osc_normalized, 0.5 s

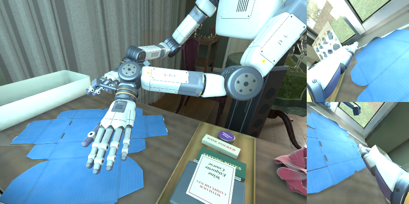R 621 -65 794, 24 14 -96, 84 47 28, 28, tips 55 104 74, 27 141 100, 4 153 102, -18 145 98, -39 119 90. L 643 256 787, 12 27 -95, -40 -87 -30, 28, tips 56 -104 74, 26 -140 101, 5 -153 102, -18 -145 97, -39 -121 88. Camera 632 576 1099, -26 -84 -47, -96 29 2

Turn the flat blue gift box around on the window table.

[0.090, 0.182, -0.040, 0.013, -0.034, 0.047, 0.41, 0.000, 0.000, 0.000, 0.000, 0.000, 0.000, 0.000, 0.000, 0.000, 0.000, 0.000, 0.000, -0.004, 0.018, -0.016, 0.022, 0.023, -0.002, 0.005, -0.008, 0.013, 0.43, 0.000, 0.000, 0.000, 0.000, 0.000, 0.000, 0.000, 0.000, 0.000, 0.000, 0.000, 0.000, 0.000, 0.000, 0.000]
